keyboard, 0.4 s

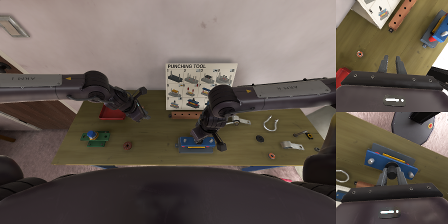R 155 534 188, 0 100 -1, -90 0 -43, 25. L -110 499 303, 37 90 21, 49 0 -87, 22. Base. Head 0 57. Camera 653, 0 84 54, 100 0 0

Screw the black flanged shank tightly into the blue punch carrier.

R> e18 z15
